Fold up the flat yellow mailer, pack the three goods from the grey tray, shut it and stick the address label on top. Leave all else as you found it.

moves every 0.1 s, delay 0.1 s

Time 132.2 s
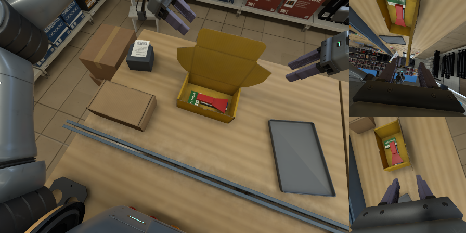C568 R594590327457589515539504592046e602524239 L514575361580551469535502594056e419546312

L501500499500500499500
L500501499
hold
hold
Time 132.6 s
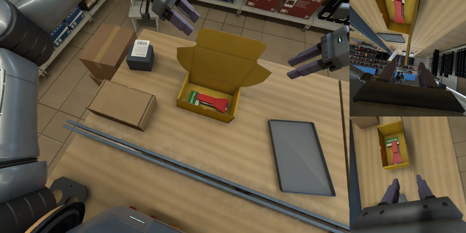C568 R594590328457589514534502594046e600524241 L516575361581550469534502594056e420547313

hold
L514509495
L528518490
L531519488
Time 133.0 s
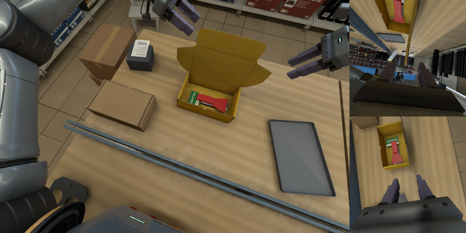C568 R594590328457589514534502594046e600524240 L518577360581550470534502594056e421548313

L525515491501499500500
L520513493
L516510494500500500500
L509506496
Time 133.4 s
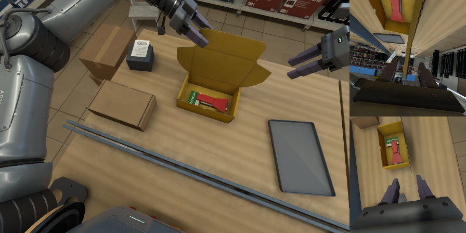C568 R594590328457589514534502594046e600524240 L529584356581550470533501594056e424555314

hold
L500500500
L500500500500500500460
L500500500500500500460
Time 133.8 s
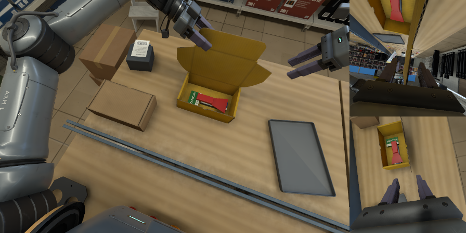C568 R594590328457589514534502594046e600524240 L532585355581550470534502594056e426556314

L500500500500500500460
hold
L500500500500500500460
L500500500500500500471
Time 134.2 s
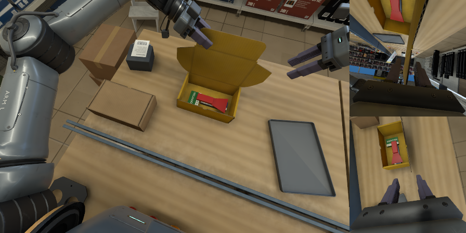C568 R594590328457589514534502594046e600524240 L532585355581550470534502594029e426556314

hold
hold
hold
hold
R499500501 L499500496509500497500
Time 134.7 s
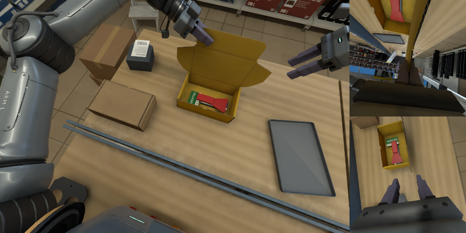C568 R594590328457589514534502594046e600524240 L532585355581550470534502594006e426556314

R499501503 L497501491519500493500
R498502503 L494504485530500489500
R498502502 L492505480539500486500
R498502502 L491508477545500484500
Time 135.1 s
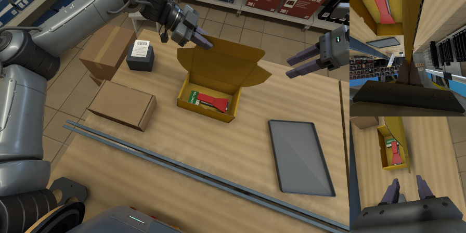C568 R594590329457589514534502594046e600525241 L530586350587547486532466589006e413562313

R499502502 L492511477548500483500
R499501503 L494511484546500484500
R499501503 L497511491542500485500
R499501504 L499511496540501485500
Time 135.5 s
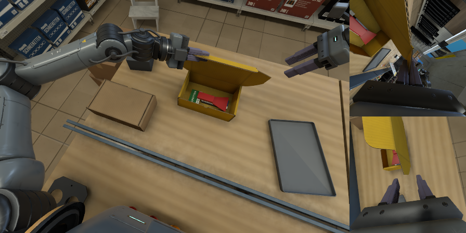C568 R593591330457589514534502594046e599525242 L527589342595528510519417552006e391574305

R499501503 L500511499540500486500
R499501503 L500511501540500486500
R499501503500499500500 L500511502540500486500
R499501503 L501510503537500487500e513523500
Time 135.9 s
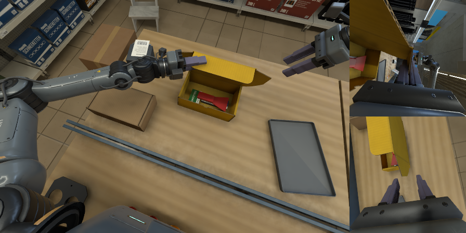C568 R593591332457589514534502594046e598526244 L527594341598495517496401489006e388586300

R499501503 L501510504533500488500e518519503
R499501503 L501508504529499490500
R499501503 L501506503523499492500
L501501501504500499500
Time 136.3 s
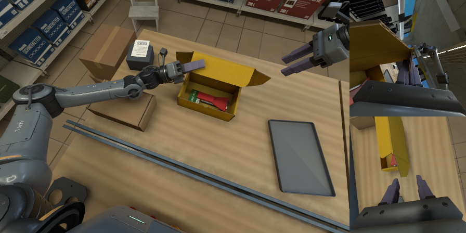C568 R592592333457589514533502594046e597526245 L527598342595472510481418446006e394595300

R499501501 L501496500483500507500
L501491501466500513500
L501488503456500517500
L502486507452500518500e492464507
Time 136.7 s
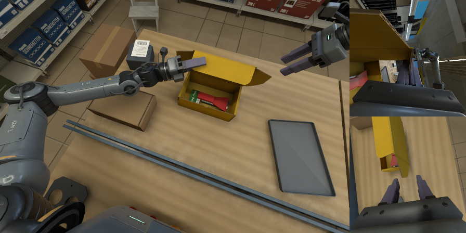C568 R592592333457589513533502594046e597527246 L528595343598487516491403476006e392592300

L503487509452500518500e502463511
L503489510457500516500e512470513
L503492509465500513540e515476512
L501496505479500508500
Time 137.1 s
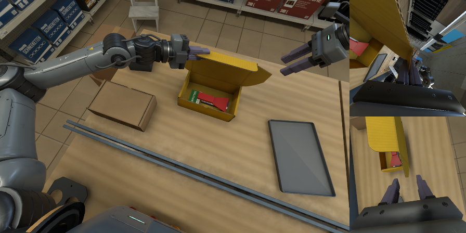C568 R592592333457589514533502594046e597527245 L529589347597522513515410542006e392578304

L500499501
hold
L500500499500500500500
hold
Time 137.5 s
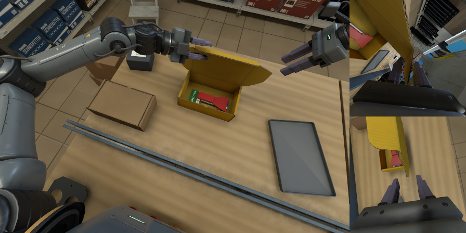C568 R592592333457589514533502594046e597527246 L529589348595528510519417552039e395574306

hold
hold
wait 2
L479494498
L458488496501501500500
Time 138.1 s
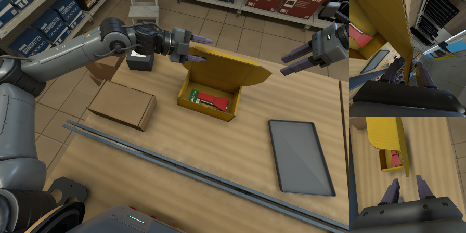C568 R592592333457589514533502594046e596527246 L528588347595528510519417552046e395574306

L451486498507507501500
L457486501514514502500
L470487507521521504500
L481491511528527505500
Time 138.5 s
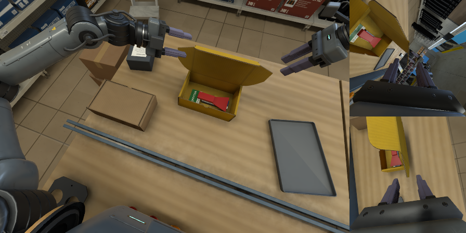C568 R592592333457589514533502594046e597527246 L511583347596529504525412541046e382570299

L487493512531530505500
L488495513531530505500e530462516
L489497513530530505500
L491500513531530505500
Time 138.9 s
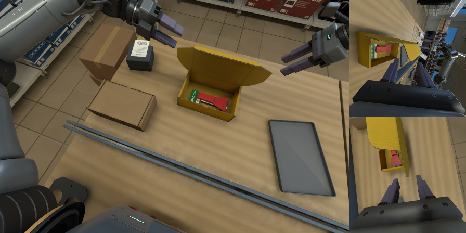C568 R592592333457589514533502594046e597527246 L503580352589540479538409486046e390558304

L493504512531530505500
L495508512531530505500
L497512513531530505500
L498514513531530505500
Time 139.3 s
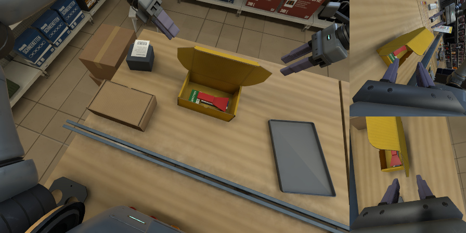C568 R592592333457589514533502594046e597527246 L500582358570562465522435427046e410538308

L499516513531529505500
L500518513532529505500
L501518514531530506500
L501516514529528505500e523487494
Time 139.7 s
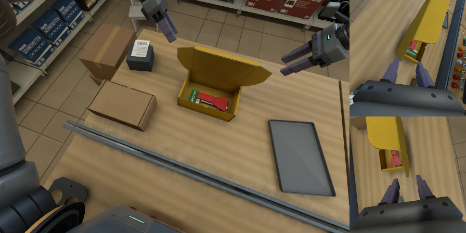C568 R592592333457589514533502594046e597527246 L499589364550582473486477404046e426526305

L501510509518517503500e511495497
hold
hold
hold
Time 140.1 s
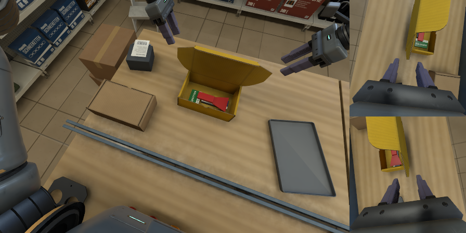C568 R592592333457589513533502594046e597527246 L499592367541589482466497406046e433523304

R494515502502501500500 L508515497502500499500
R487529503503501499500 L515529494504501498500e491516509
R486531502503501499500 L515531492504501498500e493520511
R488525504 L512525495e496519509
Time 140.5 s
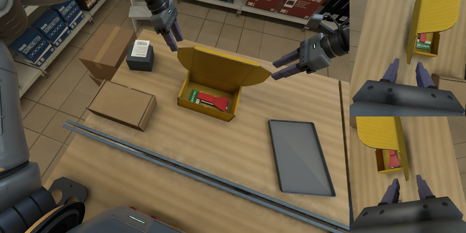C568 R588600334458589516534499594046e600530244 L504600365543589485465501406046e431526306

R490521505 L511521497e500516507
R492516504501500500500 L509517498e501512505
R495509502 L505510498
hold
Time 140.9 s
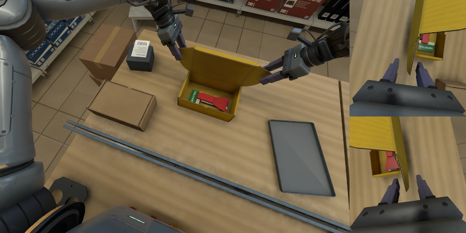C568 R584609336458589518535498594046e603535245 L508609364543589486465502406046e431533309

R500500500
R500500500500500500460 L500499501501500500460
R500500500500500500460 L500499500501500500460
R500500500500500500460 L500500500500500500460
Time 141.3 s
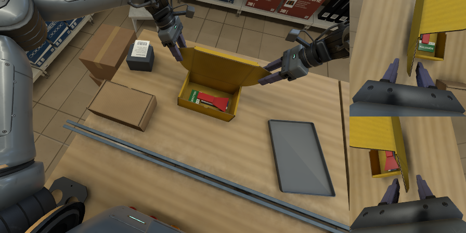C568 R584609336458589518535497594046e603535245 L508609364543589487465503406046e431533309

L500500500500500500460
R500500500500500500462
hold
hold
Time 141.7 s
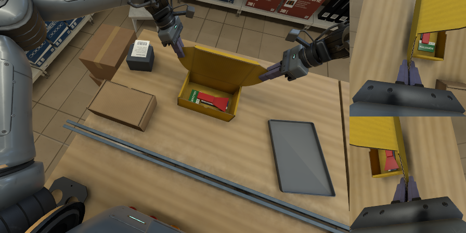C568 R584609336458589518535497594007e603535245 L508609364543589487465503406006e431533309

hold
hold
hold
R498500496501508500500 L498500496500492499500
R495501492502517500500 L496500491501483499500
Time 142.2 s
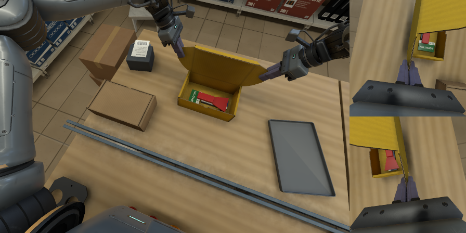C568 R584609335458589519536497593006e603535245 L508609364543589487467503406006e431533309

R491501488502523500500 L494501486502476498500
R487501486503528501500 L494501484502471497500
R484502486504533502500 L495502482502467496500
R481502486504537502500 L497502480502464495500
